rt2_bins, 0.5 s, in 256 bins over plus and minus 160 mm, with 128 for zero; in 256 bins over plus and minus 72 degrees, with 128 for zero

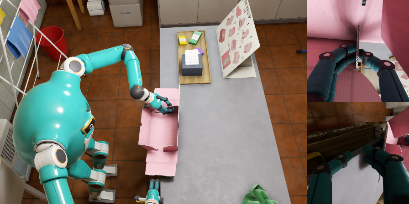R 474 -275 31, 3 72 -70, 4 70 72, 20, tips 0 -19 145, 12 18 146, -12 18 147. L 555 147 53, 71 1 -71, -2 100 1, 0, tips 0 6 145, 12 -8 146, -12 -8 146. Base. Camera 570 -673 1386, -7 54 -84, 100 2 -7

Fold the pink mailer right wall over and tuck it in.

0 132 160 148 127 128 128 215 128 128 128 128 128 128 128 128 128 128 128 128 128 128 128 255 128 128 128 128 128 128 128 128 128 128 128 128
